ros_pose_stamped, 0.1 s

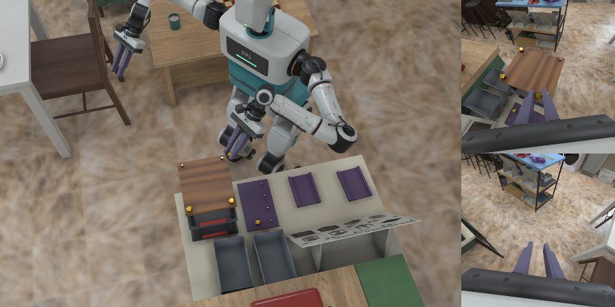R 473 -405 324, 64 -6 -77, -9 -100 0, 28. L 481 193 318, 62 -11 -77, -17 -98 0, 20. Base. Camera 1153 812 1819, -38 -35 -85, -64 77 -3
right_pose: {position: {x: 0.4727, y: -0.4055, z: 0.3242}, orientation: {x: 0.939, y: -0.042, z: 0.342, w: 0.016}}
right_gripper: {position: 0.0277}
left_pose: {position: {x: 0.4812, y: 0.1930, z: 0.3176}, orientation: {x: 0.938, y: -0.083, z: 0.335, w: 0.028}}
left_gripper: {position: 0.0197}
base: {forward: 0.0000, left: 0.0000, turn_left: 0.000}

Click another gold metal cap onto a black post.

right_pose: {position: {x: 0.4731, y: -0.4058, z: 0.3237}, orientation: {x: 0.939, y: -0.042, z: 0.341, w: 0.016}}
left_pose: {position: {x: 0.5196, y: 0.1496, z: 0.3235}, orientation: {x: 0.938, y: -0.082, z: 0.337, w: 0.029}}
left_gripper: {position: 0.0000}
base: {forward: -0.0003, left: 0.0000, turn_left: 0.000}
